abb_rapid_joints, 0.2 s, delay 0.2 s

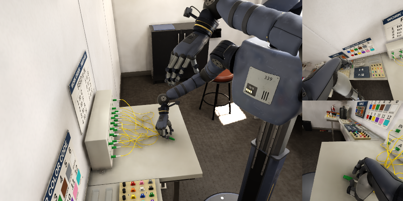R joints -36 39 20 96 92 -62 -49, 268 -375 916, -19 39 -90, 90 44 0, 7, tips 17 31 106, 18 63 107, 6 43 74, -10 40 66, -21 39 59. L joints 128 5 -83 94 92 -97 88, 433 -85 1471, 0 0 -100, -100 0 0, 96, tips 15 12 123, 21 -106 124, 4 -106 125, -13 -107 122, -28 -104 102. Torso joints 912. Base. Camera 863 419 1787, -44 -73 -53, -84 54 -5
T_ROB_R: MoveAbsJ [-35.9,38.5,19.6,96.2,92.2,-61.8,-48.9], vmax, fine, tool0;
T_ROB_R: g_MoveTo 7.2;
T_ROB_R: Set_thumb [17.2,31.0,106.0];
T_ROB_R: Set_index [18.0,63.0,107.5];
T_ROB_R: Set_middle [6.3,43.4,74.1];
T_ROB_R: Set_ring [-9.9,40.1,65.9];
T_ROB_R: Set_little [-21.1,38.7,59.5];
T_ROB_L: MoveAbsJ [128.4,5.5,-83.3,93.5,91.9,-96.8,88.3], vmax, fine, tool0;
T_ROB_L: g_MoveTo 96.0;
T_ROB_L: Set_thumb [15.1,12.0,123.1];
T_ROB_L: Set_index [21.1,-105.7,124.2];
T_ROB_L: Set_middle [4.0,-106.2,125.3];
T_ROB_L: Set_ring [-12.5,-106.9,121.6];
T_ROB_L: Set_little [-28.1,-104.4,102.2];
Set_torso [911.6];
Set_base [0.0,0.0,0.0];

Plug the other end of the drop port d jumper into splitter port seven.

T_ROB_R: MoveAbsJ [-34.2,37.6,17.5,93.4,91.7,-61.4,-51.4], vmax, fine, tool0;
T_ROB_R: g_MoveTo 7.4;
T_ROB_R: Set_thumb [17.2,31.6,106.1];
T_ROB_R: Set_index [18.0,62.8,107.5];
T_ROB_R: Set_middle [6.3,43.6,74.0];
T_ROB_R: Set_ring [-9.9,40.1,65.8];
T_ROB_R: Set_little [-20.8,38.7,59.5];
